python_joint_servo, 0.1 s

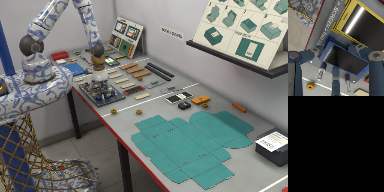R joints -9 40 -24 136 58 17 -68, 343 -73 35, -6 -1 -100, 100 2 -6, 59, tips 0 -37 146, 33 19 146, -33 19 147. Torso joints 558. Base. Camera -137 -1538 808, 40 79 -47, 87 -48 -7
arm.servo_j([-0.153, 0.706, -0.414, 2.376, 1.006, 0.295, -1.188])
arm.gripper.move(0.059)
arm.move_thumb(0.000, -0.037, 0.146)
arm.move_index(0.033, 0.019, 0.146)
arm.move_middle(-0.033, 0.019, 0.147)
torso.move(0.558)
base.move(0.000, 0.000, 0.000)

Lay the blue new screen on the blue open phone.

arm.servo_j([-0.155, 0.706, -0.417, 2.374, 1.004, 0.296, -1.185])
arm.gripper.move(0.044)
arm.move_thumb(0.000, -0.036, 0.146)
arm.move_index(0.030, 0.018, 0.146)
arm.move_middle(-0.029, 0.017, 0.146)
